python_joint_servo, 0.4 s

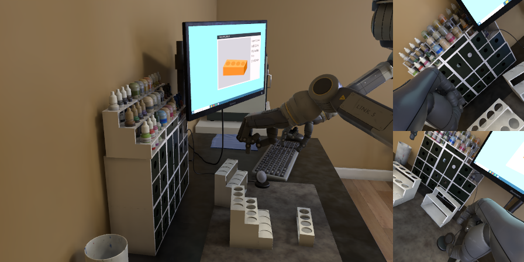R joints -61 -62 32 116 -38 -8 82, 342 -223 165, 33 21 -92, 91 20 37, 28, tips 15 17 124, 15 76 125, 6 44 74, -10 40 66, -22 39 59. L joints 60 32 -100 115 -4 -62 44, 480 77 248, 32 -7 -95, -92 20 -33, 0, tips 21 -44 81, 17 -47 124, 6 -44 74, -10 -40 66, -22 -39 60. Torso joints 683. Camera 469 880 537, 17 -94 -29, -98 -18 -1
right.servo_j([-1.069, -1.084, 0.557, 2.022, -0.655, -0.139, 1.434])
right.gripper.move(0.028)
right.move_thumb(0.015, 0.017, 0.124)
right.move_index(0.015, 0.076, 0.125)
right.move_middle(0.006, 0.044, 0.074)
right.move_ring(-0.010, 0.040, 0.066)
right.move_little(-0.022, 0.039, 0.059)
left.servo_j([1.041, 0.558, -1.748, 2.000, -0.073, -1.089, 0.771])
left.gripper.move(0.000)
left.move_thumb(0.021, -0.044, 0.081)
left.move_index(0.017, -0.047, 0.124)
left.move_middle(0.006, -0.044, 0.074)
left.move_ring(-0.010, -0.040, 0.066)
left.move_little(-0.022, -0.039, 0.060)
torso.move(0.683)

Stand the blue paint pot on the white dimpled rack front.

right.servo_j([-1.060, -1.081, 0.550, 2.024, -0.660, -0.139, 1.430])
right.gripper.move(0.027)
right.move_ring(-0.010, 0.041, 0.066)
right.move_little(-0.021, 0.039, 0.060)
left.servo_j([1.047, 0.558, -1.755, 2.001, -0.075, -1.088, 0.771])
left.move_thumb(0.020, -0.043, 0.093)
left.move_index(0.015, -0.061, 0.127)
left.move_middle(0.006, -0.043, 0.075)
left.move_ring(-0.010, -0.040, 0.067)
